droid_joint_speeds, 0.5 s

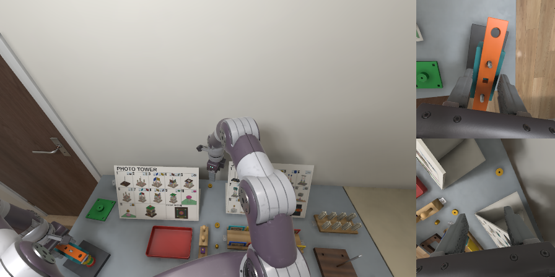R joints 3 41 27 76 0 37 127, 513 -210 1011, -1 0 -100, 77 -64 -1, 61. L joints 38 56 -3 107 0 21 14, 380 436 976, -1 -1 -100, -79 61 0, 43. Torso joints 861. Base. Head -17 43. Camera 23 -23 1742, 70 -22 -69, -29 -96 0

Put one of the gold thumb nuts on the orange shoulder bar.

[0.00, 0.00, 0.00, 0.00, 0.00, 0.00, 0.00, 0.35, -0.22, -0.35, 0.04, 0.32, 0.01, -0.01, 0.30, 0.52, 0.000, 0.000, 0.000, 0.000, 0.00, 0.00]
